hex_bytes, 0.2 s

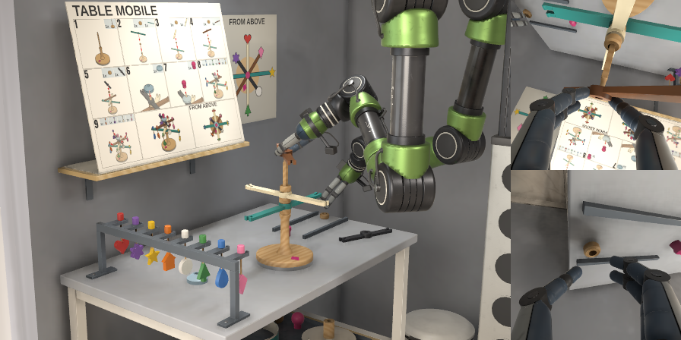R 227 589 2140, -58 81 7, -34 -17 -92, 39, tips 0 -29 145, 12 28 147, -12 27 146. L 81 340 1751, -51 58 64, -67 19 -72, 33, tips 0 27 149, 12 -17 145, -12 -30 147. Base. Camera 1405, 0 22 98, 100 0 0

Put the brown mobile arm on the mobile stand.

800800800800800800B0280080080080080080080080080086B80E84C800800800DA1800800800800800800800800800800800800
